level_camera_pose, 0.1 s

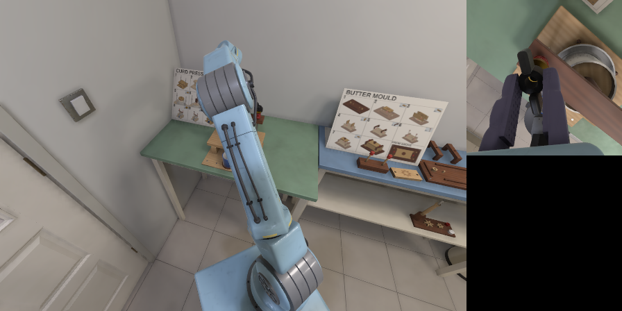R -62 392 737, -22 91 34, 85 1 53, 21. Base. Head -23 46. Camera 677, 0 72 70, 100 0 0
R484598434478591534585501553021 B500500500 E500500

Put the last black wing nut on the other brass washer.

R484598434478591534585501553000
